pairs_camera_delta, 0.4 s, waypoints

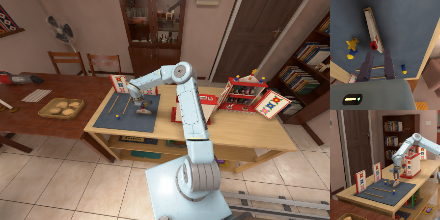R -185 -15 826, 1 66 75, -11 75 -65, 27. Base. Head -19 49. Camera 710, 0 -66 -76

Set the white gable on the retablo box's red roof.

position x=+11 y=+1 z=+26 grip=-1 | base forward=+0 left=+0 turn_left=+0.0
